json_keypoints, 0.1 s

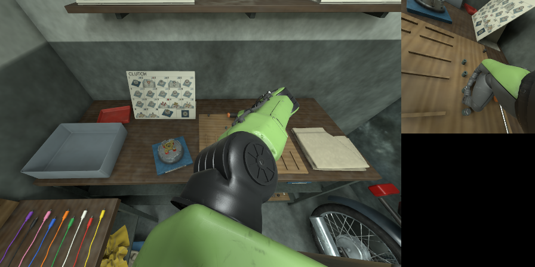R 73 -691 24, -7 8 -99, 100 2 -7, 1, tips 18 34 106, 19 56 108, 6 45 62, -10 43 56. Base. Head -66 52. Camera 80 -69 675, 25 -56 -79, -91 -41 0
{"arm": {"points": [81.3, -701.2, 143.2, 61.9, -691.5, 24.6, 83.2, -691.1, 23.1], "thumb": [18.1, 34.2, 106.5], "index": [18.5, 56.0, 108.2], "middle": [6.3, 45.2, 62.4], "ring": [-9.8, 43.0, 55.5]}, "base": [0.0, 0.0, 0.000], "head": [-1.153, 0.909]}

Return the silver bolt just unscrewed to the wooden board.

{"arm": {"points": [81.8, -700.3, 141.8, 63.1, -690.5, 23.3, 83.0, -690.1, 21.9], "thumb": [18.1, 36.7, 105.0], "index": [19.0, 53.5, 106.7], "middle": [6.3, 44.4, 62.9], "ring": [-9.8, 43.0, 55.4]}}
